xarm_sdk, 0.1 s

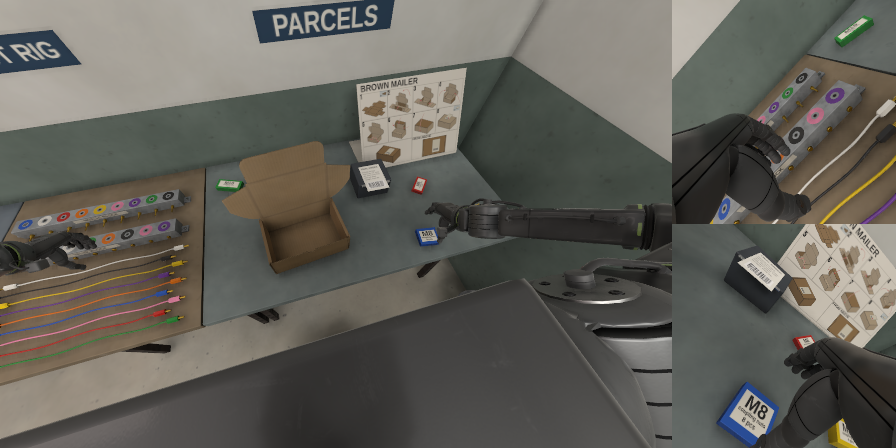R 373 -395 85, 0 1 -100, 99 -16 0, 81, tips 13 -11 103, 18 90 104, 3 90 105, -11 90 102, -23 87 86. L 513 538 128, 0 0 -100, -100 10 0, 44, tips 13 -11 105, 18 -68 105, 3 -68 105, -10 -68 102, -23 -71 92. Base. Head -16 58. Camera 118 -18 661, 50 -14 -85, -27 -96 0
right.set_servo_cartesian([373.0, -395.3, 85.1, -179.9, -0.4, 80.8])
right.set_gripper_position(850)
right.move_thumb(13.1, -10.7, 102.8)
right.move_index(17.8, 89.6, 104.1)
right.move_middle(3.4, 89.6, 105.1)
right.move_ring(-10.6, 90.3, 102.3)
right.move_little(-23.3, 87.5, 85.9)
left.set_servo_cartesian([513.3, 538.0, 127.9, 179.9, 0.1, -95.6])
left.set_gripper_position(469)
left.move_thumb(12.7, -10.7, 104.5)
left.move_index(17.6, -67.7, 105.5)
left.move_middle(3.0, -67.8, 105.1)
left.move_ring(-10.1, -68.4, 101.6)
left.move_little(-22.8, -70.5, 92.1)
base.move(0.0, 0.0, 0.0)
head.move(-15.6, 58.4)

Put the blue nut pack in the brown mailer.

right.set_servo_cartesian([373.0, -396.0, 78.6, -180.1, -0.2, 80.5])
right.move_thumb(13.1, -10.8, 102.8)
right.move_index(17.7, 89.6, 104.1)
right.move_ring(-11.0, 90.4, 102.6)
right.move_little(-23.4, 88.4, 85.8)
left.set_servo_cartesian([513.0, 537.9, 128.0, 179.9, 0.0, -95.6])
left.move_thumb(12.8, -10.7, 104.5)
left.move_index(17.5, -67.3, 105.0)
left.move_middle(3.0, -68.0, 105.2)
left.move_little(-22.7, -70.5, 92.1)
